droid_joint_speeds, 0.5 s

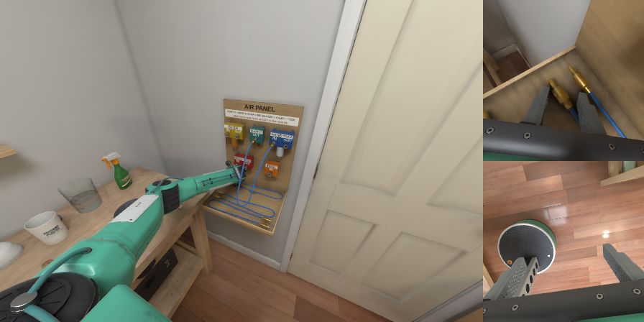R joints 6 137 -17 129 126 -58 19, 370 -443 306, 0 0 -100, 0 -100 0, 110. L joints 65 34 -79 55 33 -65 84, 821 440 20, 45 47 -76, 73 -68 2, 40. Torso joints 715. Base. Head 26 32. Camera 136 38 669, 77 37 -53, 43 -90 0

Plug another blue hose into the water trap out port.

[-0.01, 0.00, 0.01, 0.00, 0.00, 0.00, 0.00, 0.00, -0.01, -0.02, 0.00, -0.05, 0.00, 0.03, -0.01, 0.63, 0.000, 0.000, 0.000, 0.000, 0.00, 0.00]
